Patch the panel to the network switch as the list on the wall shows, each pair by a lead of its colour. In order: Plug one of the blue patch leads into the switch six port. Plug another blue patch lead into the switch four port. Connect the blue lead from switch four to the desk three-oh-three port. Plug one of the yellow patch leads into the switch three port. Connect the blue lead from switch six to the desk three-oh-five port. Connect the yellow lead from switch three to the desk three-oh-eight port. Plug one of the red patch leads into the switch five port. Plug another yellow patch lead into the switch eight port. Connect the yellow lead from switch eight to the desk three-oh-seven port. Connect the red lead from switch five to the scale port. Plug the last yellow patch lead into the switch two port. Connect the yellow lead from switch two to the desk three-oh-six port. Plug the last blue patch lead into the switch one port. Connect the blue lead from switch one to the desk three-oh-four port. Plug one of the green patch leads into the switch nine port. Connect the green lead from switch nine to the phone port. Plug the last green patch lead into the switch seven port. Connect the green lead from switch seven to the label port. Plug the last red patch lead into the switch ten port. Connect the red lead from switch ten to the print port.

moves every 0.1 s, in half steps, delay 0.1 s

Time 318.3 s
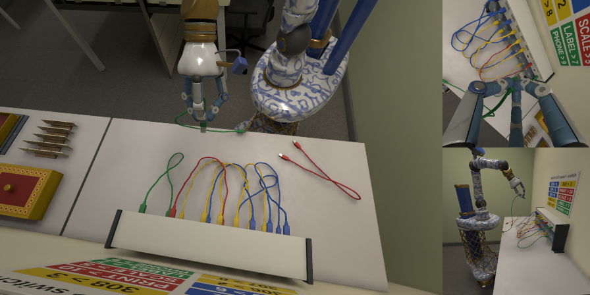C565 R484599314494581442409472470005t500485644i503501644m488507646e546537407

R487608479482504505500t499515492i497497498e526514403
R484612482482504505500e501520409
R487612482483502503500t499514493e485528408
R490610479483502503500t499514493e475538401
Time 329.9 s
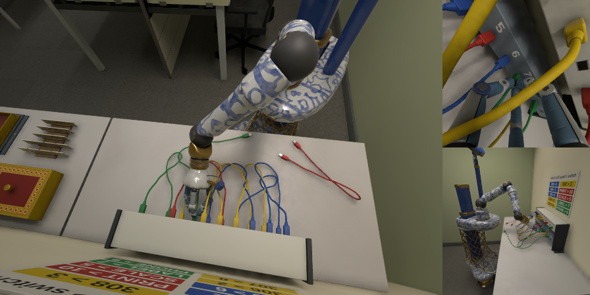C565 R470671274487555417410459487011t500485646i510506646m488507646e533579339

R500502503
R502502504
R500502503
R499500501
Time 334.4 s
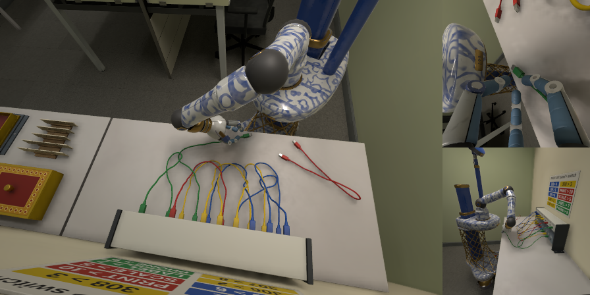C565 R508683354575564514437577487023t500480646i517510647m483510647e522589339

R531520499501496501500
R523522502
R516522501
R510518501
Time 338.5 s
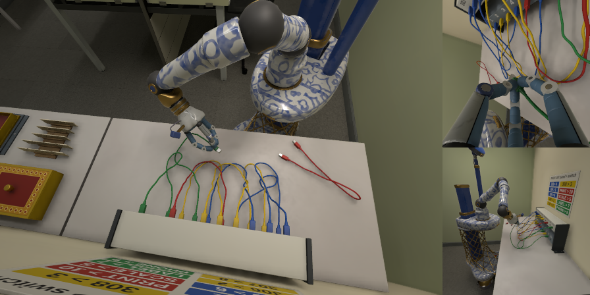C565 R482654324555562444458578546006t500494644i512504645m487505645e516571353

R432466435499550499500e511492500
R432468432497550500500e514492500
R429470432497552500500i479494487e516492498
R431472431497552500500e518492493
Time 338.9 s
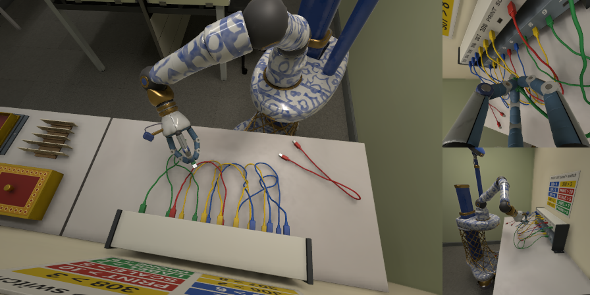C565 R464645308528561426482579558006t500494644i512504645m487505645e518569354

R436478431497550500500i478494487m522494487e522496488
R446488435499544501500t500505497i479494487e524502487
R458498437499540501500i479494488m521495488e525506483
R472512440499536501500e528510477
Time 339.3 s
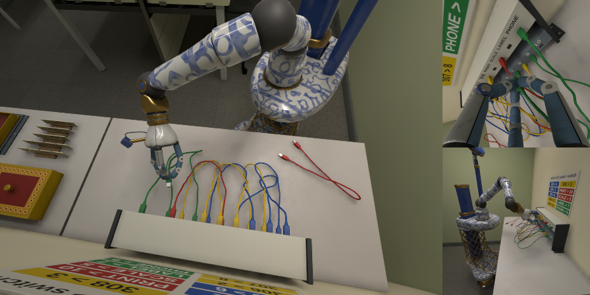C565 R452642295505560420500580560006t500494644i512505645m487505645e521569352

R483524442499530501500
R492526453499524501500t500505498
R498520468499516501500m522495488
R501510484
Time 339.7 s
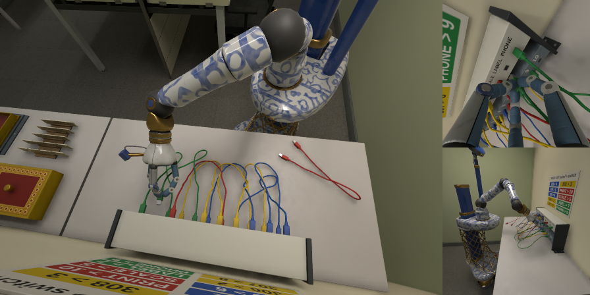C565 R448646284489559420513580558006t500494644i512505645m487505645e526572347

hold
Ri478495487
hold
hold
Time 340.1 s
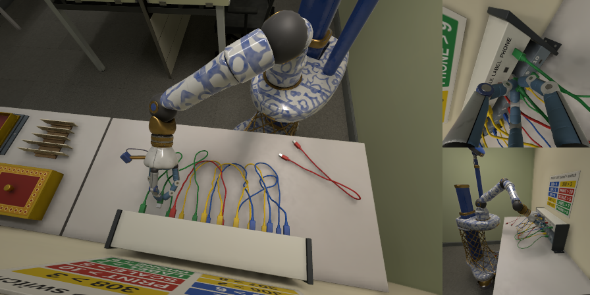C565 R448647283488559420513581558006t500494645i512505646m487505645e527573346

Rt500504498m522495487
R498500493
R497500483500500503500
R495498479500498503500
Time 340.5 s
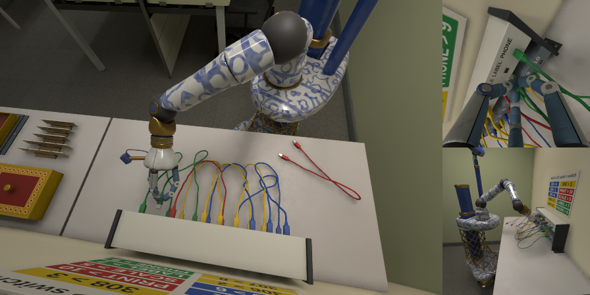C565 R447647282487559420513581558006t500494645i512505646m487505645e527573346

R497498480t500503498
R497498483
R497498483
R497500489
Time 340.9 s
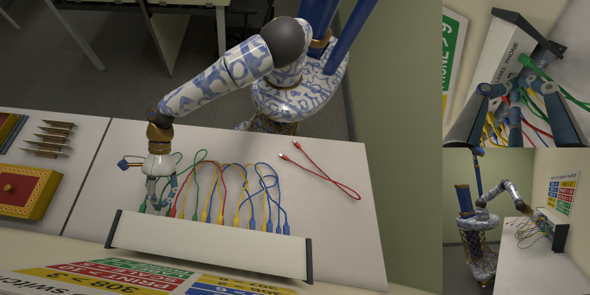C565 R447647277488559420512581558006t500494644i512505646m487505645e526575345

R498500496
hold
hold
Rt500503499
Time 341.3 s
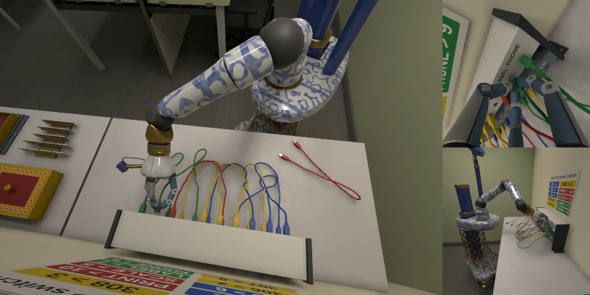C565 R446647276488559420512581558006t500494644i512505646m487506645e526575345

Ri477495487m523495487
hold
R500500494t500511494i468488475m532489476
R498502487500504500500t500515490i464485468m536486469
R498504482i463485467m537485468
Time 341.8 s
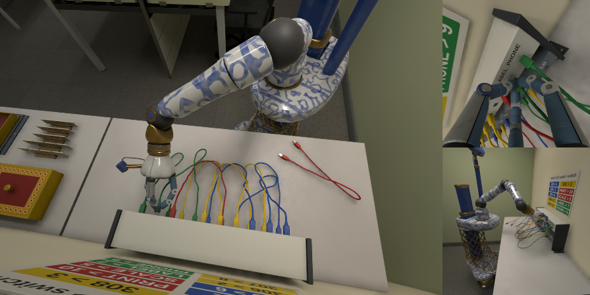C565 R446647276487559420512581558005t500495644i512505645m487506645e526575344

R500508477t500514491
R497506480t500513492i463486468m536486470
R495504482t500512493i464486470
Rt500519485i468483473m532483474
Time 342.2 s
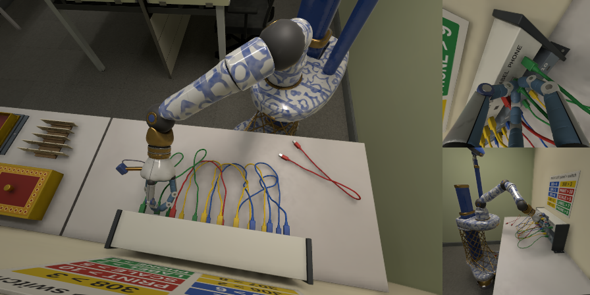C565 R446647275486559421513581558004t500497643i511505645m487506645e526576344

R498506484
hold
hold
R498506487t500517488i469484475m531483476
R498504493t500508495i483492490m516491491
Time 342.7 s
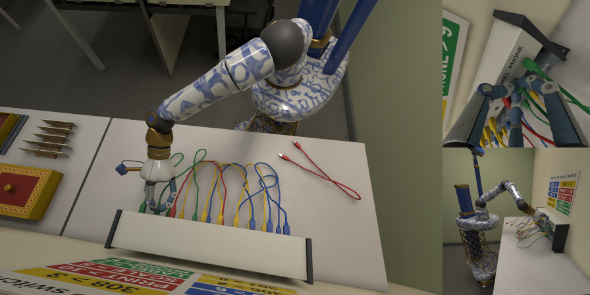C565 R446647274486559421513581558003t500498642i512504645m487507645e526576344

R500502497t500499500i499500500m501500500e504504496
R500502497t500499500i500501500m499500500
R500502497t500498500i501501500m499501500
R500498503t500498500i501501499m499501499
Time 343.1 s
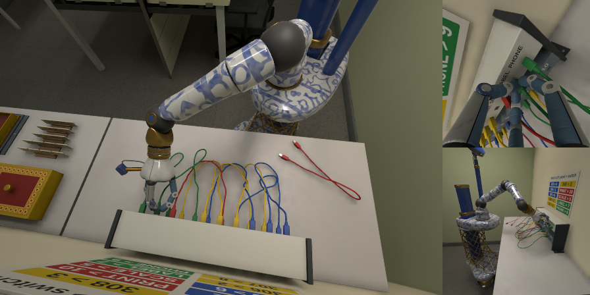C565 R446647274486559420512581558007t500497642i514505646m485507645e526576343

R500496511500498500500t500496500i502502499m498502499
R502494516t500496500i503502499m497502499
R503494517499498499500i502501500m498502500
Rt500497501i500500501m499501501
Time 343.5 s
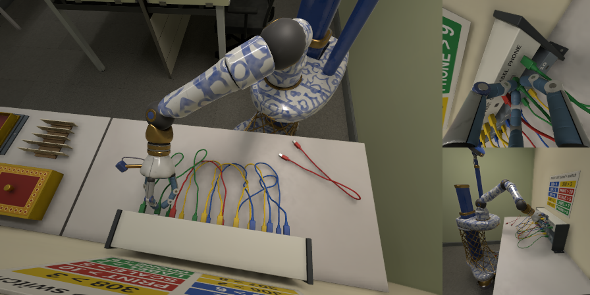C565 R446646277487559420512581558013t500493642i516507645m483509644e526575344

R500498503t500493503i500501501
Rt500491503i500502501m501500501
Rt500492503i501502501m501500501
Rt500495502m500500501
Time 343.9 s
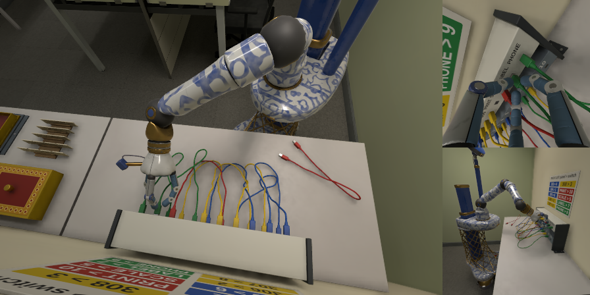C565 R447646278488559420512581557020t500485645i516508646m482510646e526574345

R500500503t500500501i498500500m501500500
R500500506t500505498i493496496m506497497
Rt500503500i496498500m504498500
Rt500503501
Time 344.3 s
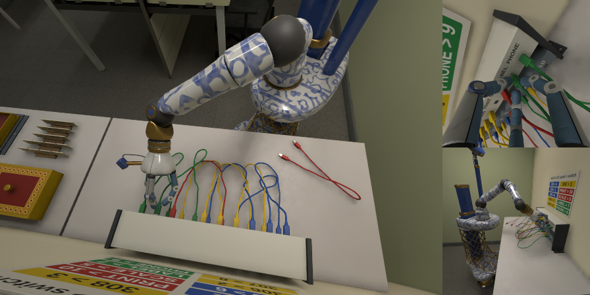C565 R447646278488559420512581557015t500485645i513507645m485509645e526574345

R501500501i499500502m501499502
Rt500503501i497499501m503498501
Rt500505500i496498500m504498500
Rt500505500i496497500m505497500
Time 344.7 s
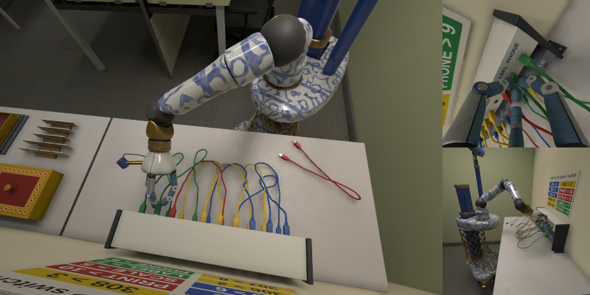C565 R447646278488559420512581557010t500488647i511507647m488507647e526574345

Rt500505500i496497500m505497500
Rt500505500i500500499m500500499
Rt500503498i495497497m505497497
Rt500504497i492495495m509495495
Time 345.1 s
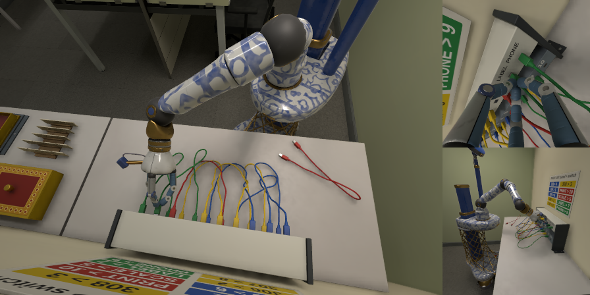C565 R447646279488559420512581557003t500494646i509505646m490506647e526574345

Ri492495496m508495496
Rt500500499i495497498m505497498
hold
Rt500501500i496498498
hold
R500500492
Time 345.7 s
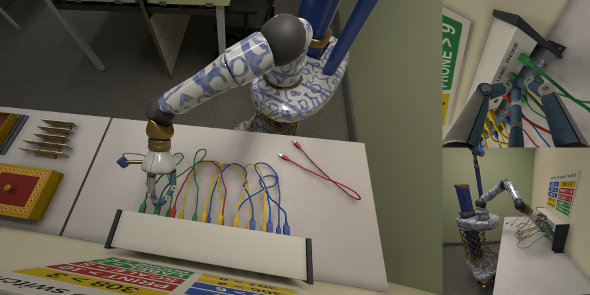C565 R447646279488559420512581558001t500493646i508504646m491505646e526574345

R500502489
R500504486t500501499
R500504483t500503498i492495496m507495496
Ri492495496
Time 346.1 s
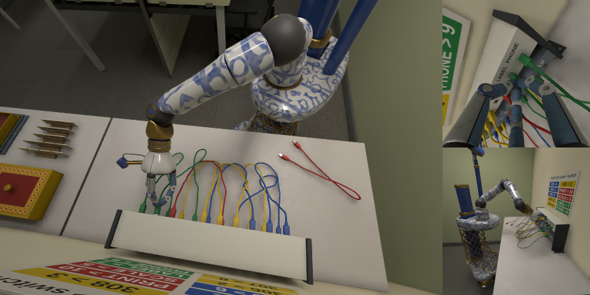C565 R447646279488559420512581558002t500495645i509506647m491507646e526574345

hold
Rt500499500i495497498m504496498
Rt500499500
R500504483t500500501
R501502482t500503499i492495496m507494496
R501502479
R502504474
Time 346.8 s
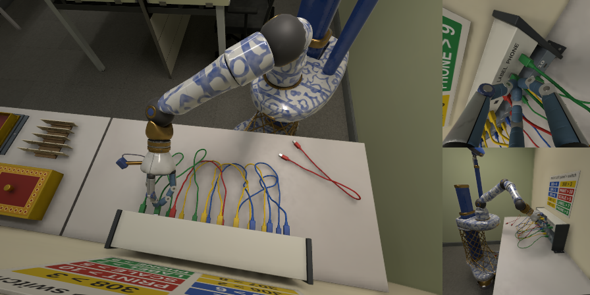C565 R446645278487559420513580558003t500495645i509507647m491508646e526574345

R501506473
R502506474
R502506474
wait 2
R504506473
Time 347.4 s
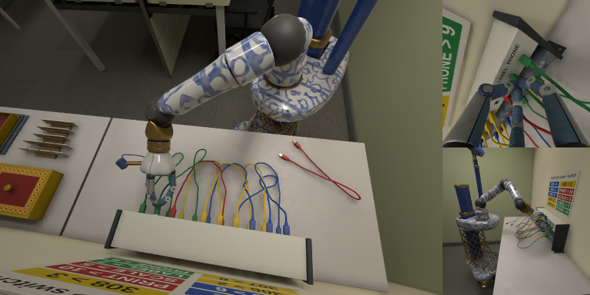C565 R446645278487560421513580558003t500496645i509508647m491509646e526574345

R505506472
R505506469
hold
R505508469
R505510469
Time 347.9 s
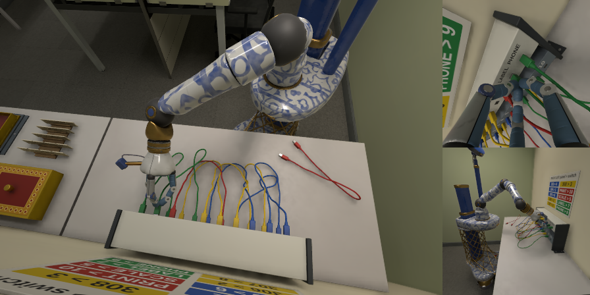C565 R447645278487560421513580558004t500496644i509509647m491510646e527574345

R502506477
R501502476
R501504476
R502506477i491492495
